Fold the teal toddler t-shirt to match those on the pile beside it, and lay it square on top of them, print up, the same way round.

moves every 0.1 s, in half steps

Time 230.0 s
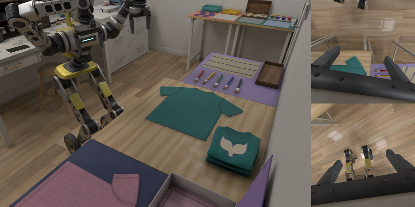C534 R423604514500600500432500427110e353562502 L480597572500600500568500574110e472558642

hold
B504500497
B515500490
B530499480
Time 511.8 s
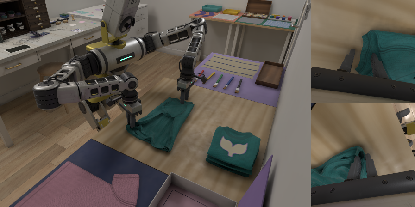C534 R477664444499600499439500579011e413606411 L541668499498600496451495413040e560590567

hold
R500500500500500500497
hold
R500500500500500500497
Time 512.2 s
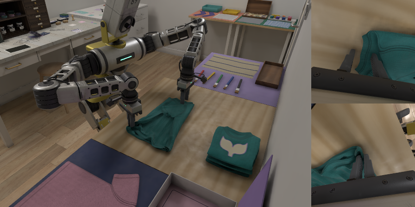C534 R477664444499600499439500579007e413606411 L541668499498600496451495413040e560590567

hold
hold
hold
hold
R500500500500500500506
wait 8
R500498498500498500505
R497498497502496498500
R493496494505494497500
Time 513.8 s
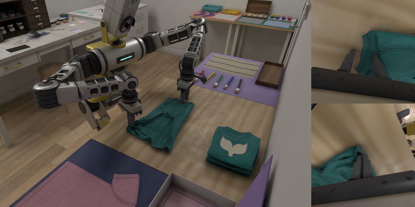C534 R477664443500600500438500578003e412606411 L541668499498600496451495413040e560590567

R490494492505490497500
R488494489505488497500
R488494489505488495500
R486494489505486495500
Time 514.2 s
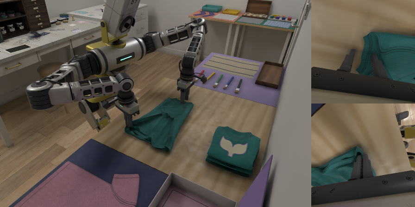C534 R475663441503600504431499573003e406607412 L541668499498600496451495413040e560590567

R486494489505486497500
R486494489507488497500
R486496489507488495500
R486496489505488495500
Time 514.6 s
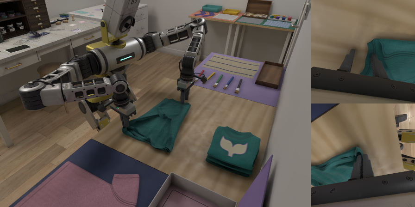C534 R472661439506599509424498565003e399608413 L541668499498600496451495413040e560590567

R488498491505488497500
R491498494504492499500
R495498495502496500500
R498500498500498500500
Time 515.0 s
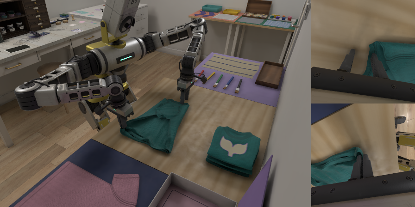C534 R470661437507599512421498561003e396609414 L541668499498600496451495413040e560590567

R500500500
hold
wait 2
R502498498502498502500
R507494497503498505500
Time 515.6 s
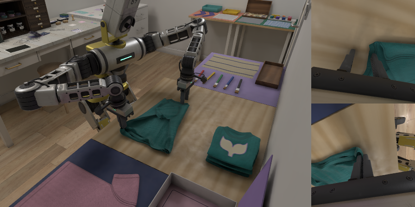C534 R469661437506599512420498560003e396609414 L541668499498600496451495413040e560590567

R509492496505496507500
R513490495506496510500
R516490493506494511500
R518490494508492512500
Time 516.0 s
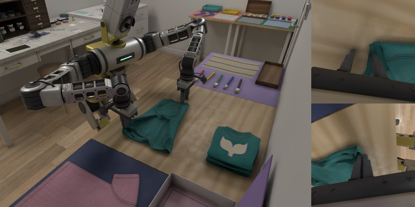C534 R472659436498599517418489557003e403608412 L541668499498600496451495413040e560590567

R520492492509492514500
R521494490509494514500
R522498491507494514500
R522500491507492514500e545488499
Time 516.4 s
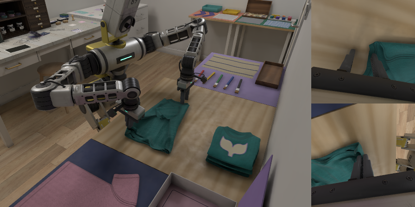C534 R477657434487596523417477551003e413607411 L541668499498600496451495413040e560590567

R523502489507492514500e549492500 Le498494500
R523504489507492514500
R521506490509492514500
R521508488509494514500
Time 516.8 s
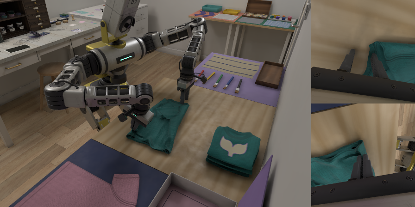C534 R482658432475593528418464544003e424606412 L541668499498600496451495413040e560589567

R521510490507494514500
R518514492507492514500
R516516491507492514500e547502510
R514516493508494512500e543496511
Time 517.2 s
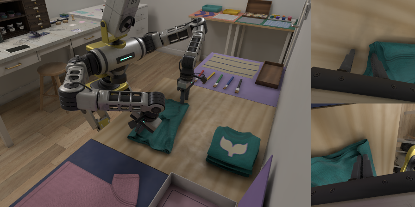C534 R486661429463587532420453537003e434608413 L541668499498600496451495413040e560589567

R513514495508494512500e538496512
R511514494506494510500e532500511
R507512495505496507500e529500508
R502508498503498505500e517498506
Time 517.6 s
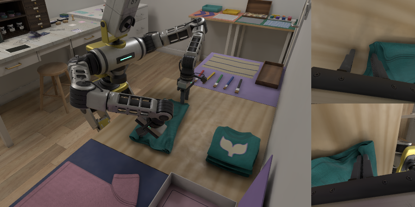C534 R488664428456582535423445531003e442607416 L541668499498600496451495413040e560589567

R502504500502498502500e511494504
R502502498
hold
hold
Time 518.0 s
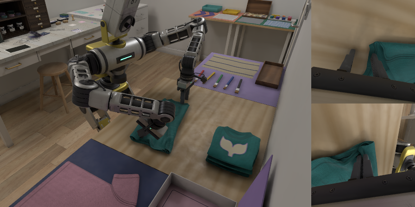C534 R489664428454582535423444530003e443607416 L541668499498600496451495413040e560589567

hold
hold
R500500500500500500515
hold
hold
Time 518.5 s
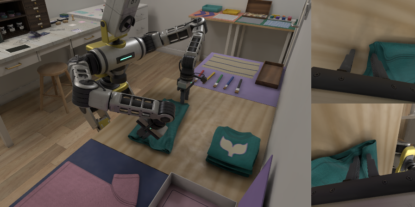C534 R489664428454582535423444530018e443607416 L541668499498600496451495413040e560589567

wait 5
R500498498
R503496495498500498500
R508492491495502495500
R510490490493502492500
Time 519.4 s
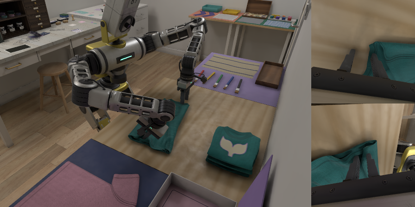C534 R490663427457584534422447532018e443606416 L541668499498600496451495413040e560589567

R513486488492500488500
R515484487492500488500
R517482487492502488500
R517484487490502488500
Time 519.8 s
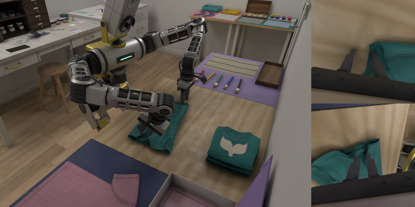C534 R493659424465589529418456536018e442603416 L541668499498600496451495413040e560589567

R517484489490502488500
R517482489492502488500
R517482487492500488500
R517484489492500488500
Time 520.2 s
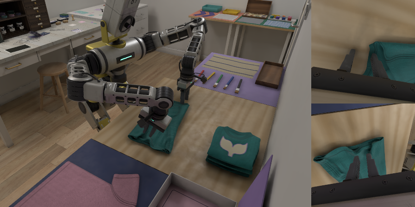C534 R497656421473594523414466539018e440601416 L541668499498600496451495413040e560589567

R516484491492502488500
R514486491492502490500
R510492494495500493500
R505496495497500495500
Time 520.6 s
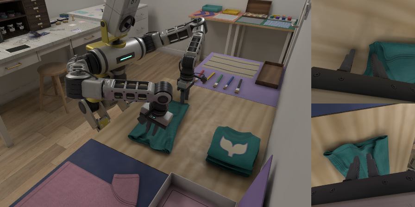C534 R500653420480596519412474541018e439599416 L541668499498600496451495413040e560589567

hold
hold
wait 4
R502500500500500500514
R506500501498498498500
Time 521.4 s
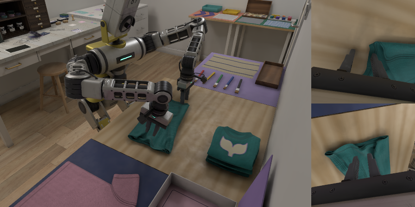C534 R500653420481596518412475541032e439599416 L541668499498600496451495413040e560589567

R511500504497496495500
R517500506497494495500
R523500507495492493500
R527502508493492492500
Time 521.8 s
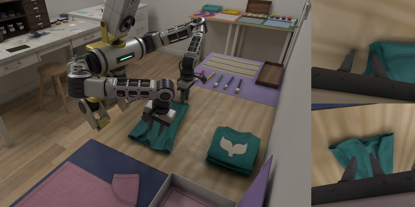C534 R504653421485598514409480537032e440598417 L541668499498600496451495413040e560589567

R528504510494490490500
R530504511494490490500
R530508511494490490500
R530510511494490490500
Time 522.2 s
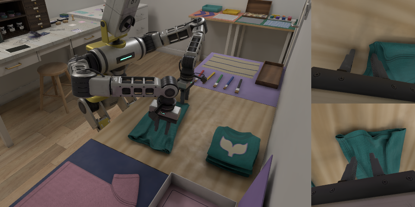C534 R511655423491599508406488531032e444598418 L541668499498600496451495413040e560589567

R528514510492490490500
R527518510492490490500
R523522509494492490500e505500503
R519524506494490490500
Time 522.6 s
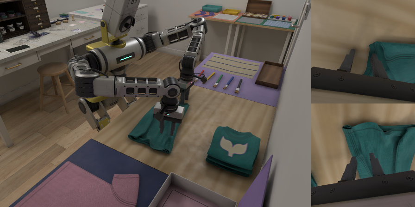C534 R517659425497600502403497524032e446599419 L541668499498600496451495413040e560589567

R513524505494490490500
R505526503494492490500
R502524500494492490500
R500520500495494493500
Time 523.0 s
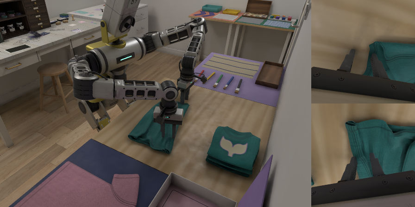C534 R518664426504600498402505517032e445601418 L541668499498600496451495413040e560589567

R498514500497496495500
R498510500
hold
hold
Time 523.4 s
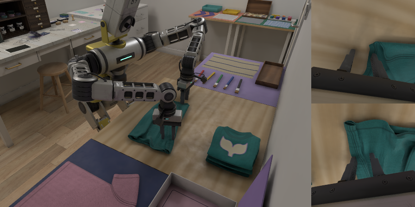C534 R518666426506600497402506516032e444602417 L541668499498600496451495413040e560589567

hold
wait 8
R500502500500500500497
R500504500
R500504500500500500497
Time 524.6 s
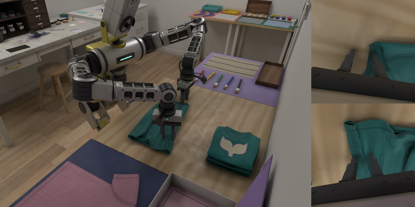C534 R518666426506600497402506516029e444602417 L541668499498600496451495413040e560589567

hold
R500500500500500500497
hold
R500500500500500500497
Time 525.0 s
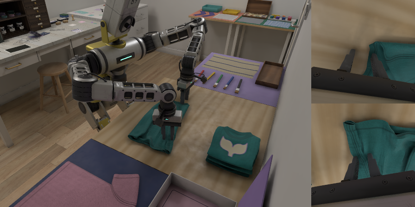C534 R518666426506600497402506516023e444602417 L541668499498600496451495413040e560589567

hold
R500500500500500500497
hold
R500500500500500500497
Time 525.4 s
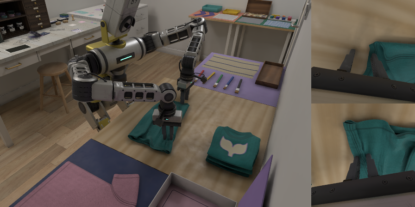C534 R518666426506600497402506516017e444602417 L541668499498600496451495413040e560589567

hold
R500500500500500500497
hold
R500500500500500500497
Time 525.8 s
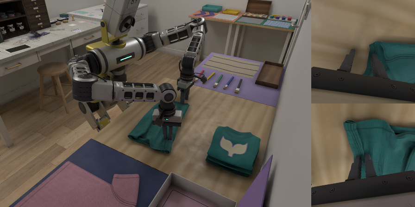C534 R518666426506600497402506516011e444602417 L541668499498600496451495413040e560589567

hold
R500500500500500500497
hold
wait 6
R500500500
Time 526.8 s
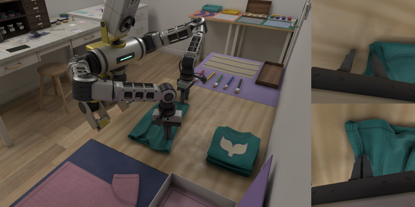C534 R518666426506600497402506516002e444602417 L541668499498600496451495413040e560589567

R500498500500502498500
R500494500499506496500
R500490500499508494500
R498488500499510494500
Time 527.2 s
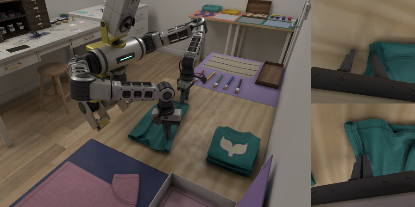C534 R518665426509600496403510521002e442601417 L541668499498600496451495413040e560589567

R498486500498514491500
R496486501498516489500
R494488501498516489500
R491490502498514489500
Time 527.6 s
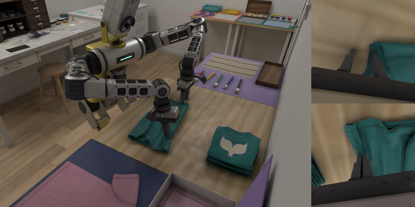C534 R516662426516598493407518532002e438600416 L541668499498600496451495413040e560589567

R489494504498514491500
R487496503498516491500
R487498503498516489500
R485500503498514489500
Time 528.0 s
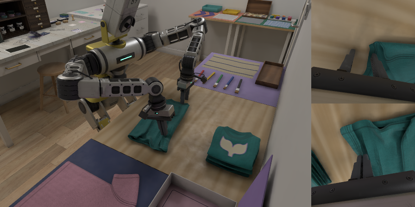C534 R514661427523597489413525542002e433599414 L541668499498600496451495413040e560589567

R487504505500514492500
R487506503500516492500
R489508504498514491500
R491508504498512491500
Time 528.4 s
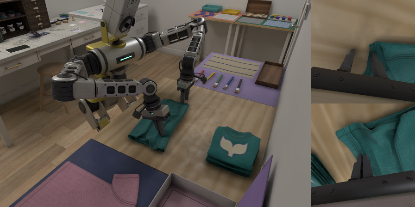C534 R511662428528595485420531551002e428600413 L541668499498600496451495413040e560589567

R493506503499510494500
R496506501501506496500
R498504502500504498500
hold
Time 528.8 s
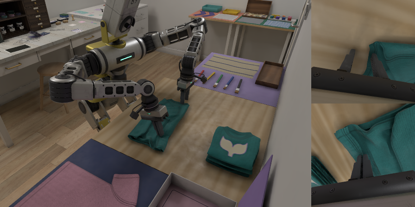C534 R510663428530594484423533555002e427600413 L541668499498600496451495413040e560589567

hold
hold
R500500500498500498500
R498502500497500495500
R496504501497502493500
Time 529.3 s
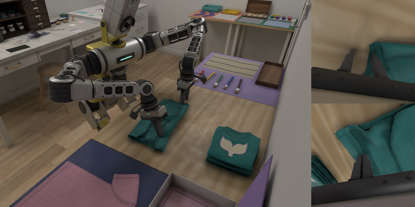C534 R510664428532593483424536554002e426600413 L541668499498600496451495413040e560589567

R493506503495502493500e490496500
R496506501495502493500
R496504501496502491500
R496504501497502493500
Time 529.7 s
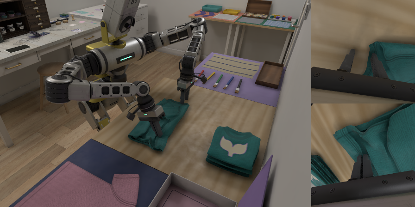C534 R509665429537590479427542554002e423601413 L541668499498600496451495413040e560589567

R498502502497500495500
R498502502498500498500
hold
hold
hold
R500500500500500500514
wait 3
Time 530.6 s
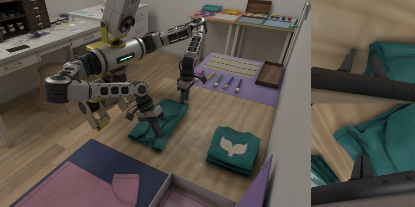C534 R508665429539590478428544554002e422601412 L541668499498600496451495413040e560589567

hold
hold
hold
hold
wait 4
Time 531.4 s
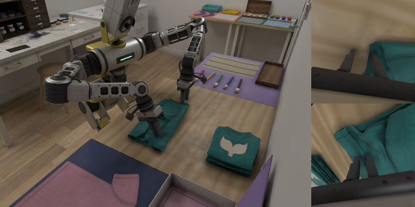C534 R508665429539590478428544554016e422601412 L541668499498600496451495413040e560589567

R498498502
R493494503502498502500
R489486506503494505500
R486480509503490507500
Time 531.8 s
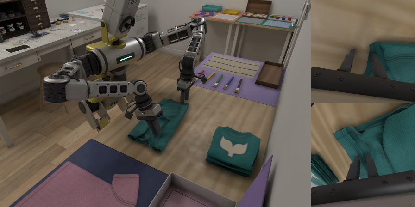C534 R506663430537591481425541552016e421600412 L541668499498600496451495413040e560589567

R485476513505488507500
R484472517504488509500
R486470519504488509500
R491470523504488509500
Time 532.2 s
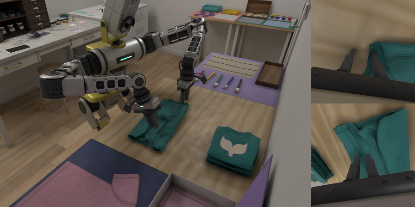C534 R504658433533593486419536547016e419598413 L541668499498600496451495413040e560589567

R495474525504488509500
R496476530504488509500
R496476530506488510500
R498478530506488510500
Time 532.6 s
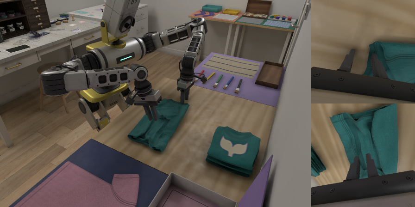C534 R502651440527596493412527539016e422595414 L541668499498600496451495413040e560589567

R500482529504488509500
R500486527503490507500
R500490518503494505500
R500494510502496502500
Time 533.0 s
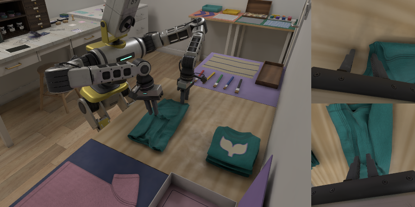C534 R502649445523597497409522534016e425593415 L541668499498600496451495413040e560589567

hold
hold
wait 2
R500502502500498500532 L500500500500500500508
R499502506 L500498500
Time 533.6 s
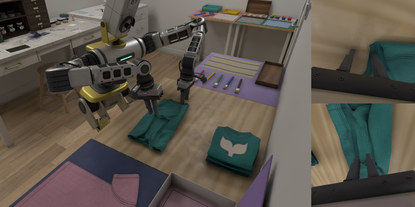C534 R502648445522597497408522533016e425593415 L541668499498600496451495413048e560589567

R500500510500494502500 L500496500
R499500512498490502500 L500494500
R499500516496488501500e507490504 L500494500
R497500522496486501500e511486506 L500492500
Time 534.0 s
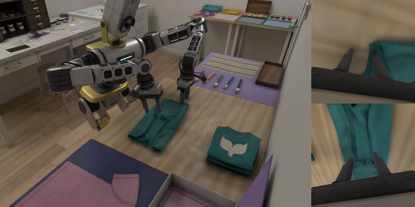C534 R502648448522598497406522527048e427592415 L541666499498600496451495413048e560589568

R497500526496482501500 L502490500
R498500530496480501500 L502488498502498500500
R497500534495478503500 L500486498
R498502538495474503500 L501486496
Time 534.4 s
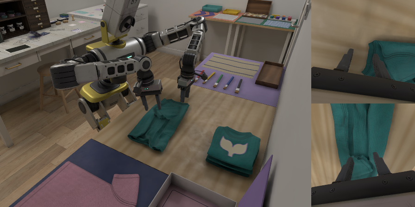C534 R501649455521598497403521511048e430590416 L541664499497600497452496412048e560588568

R499502541493472503500 L501484494
R499500541493472503500 L502484492500498498500
R501498541493474503500 L502486490
R501500541495474503500 L501486488502500500500
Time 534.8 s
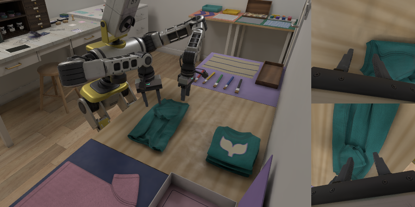C534 R501649464520598496402519490048e436588419 L541660497498600497453496412048e559586566

R503500544495472503500 L501488488502500500500
R507498544493472503500 L501488486
R509498545493474503500 L501490486500498500500
R511498543495474503500 L501492484502498500500
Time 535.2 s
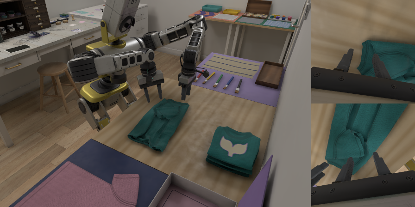C534 R503648473518598495406516469048e445586423 L541658494498600498453497412048e558585564

R513498544496472501500e539488527 L502494482
R515498544494472501500 L502494482
R517500543493472503500 L499496485500498500500
R518504541493474503500 L499500485
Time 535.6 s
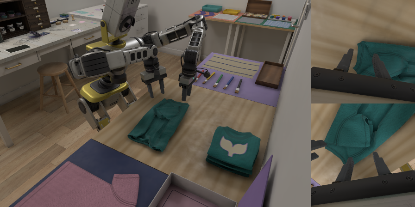C534 R505648482518598494414513451048e454584429 L541657491498600499454498411048e558585560

R516508538493474503500 L499502485
R517510534493472503500 L499504487502500500500
R518512530496472501500 L498508489
R517518526496474501500 L498510489500498498500
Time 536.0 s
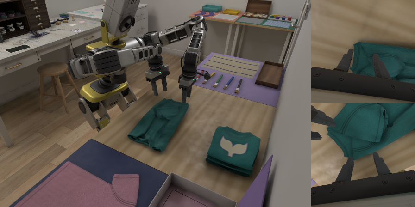C534 R510650491517598493427508432048e462585435 L541658488498600500454499411048e558585556

R515524524493474503500 L498512491500498498500
R515528517493474503500 L497514493
R512530513496476501500 L497514495
R510530508496478501500 L497512495
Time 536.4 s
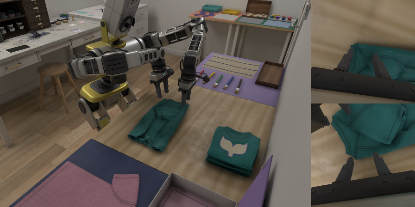C534 R513656495517598492442503419048e468588438 L541660486499600500455499411048e557586554

R509526506496480501500 L497512497502498500500
R507522504496484501500 L498512498
R505520503498488502500 L498508498
R505514503498490502500 L498506498
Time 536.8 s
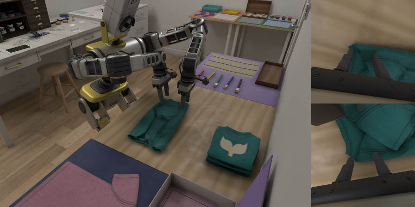C534 R515661496516598491453500412048e471591440 L540663485498600501456500410048e557587552

R504510501498494500500
R502506500 L500502500
R500502500500498500500
hold
